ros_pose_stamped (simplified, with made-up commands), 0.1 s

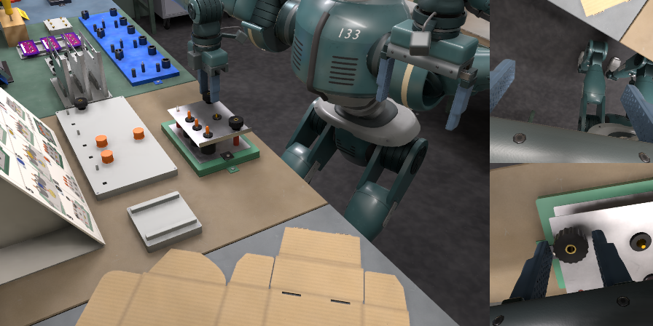R 282 -211 93, 0 0 -100, 19 98 0, 42. L 308 319 284, 0 0 -100, 0 -100 0, 110. Base. Camera 958 595 657, -57 -57 -60, -71 70 0
right_pose: {position: {x: 0.2817, y: -0.2113, z: 0.0929}, orientation: {x: 0.096, y: 0.995, z: 0.000, w: 0.000}}
right_gripper: {position: 0.0424}
left_pose: {position: {x: 0.3083, y: 0.3193, z: 0.2838}, orientation: {x: 1.000, y: 0.001, z: 0.001, w: 0.000}}
left_gripper: {position: 0.1100}
base: {forward: 0.0000, left: 0.0000, turn_left: 0.000}

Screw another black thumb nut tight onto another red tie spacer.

right_pose: {position: {x: 0.2817, y: -0.2113, z: 0.0929}, orientation: {x: -0.152, y: 0.988, z: 0.000, w: 0.000}}
left_pose: {position: {x: 0.3085, y: 0.3192, z: 0.2835}, orientation: {x: 1.000, y: 0.001, z: 0.001, w: 0.000}}
base: {forward: 0.0001, left: 0.0000, turn_left: 0.000}
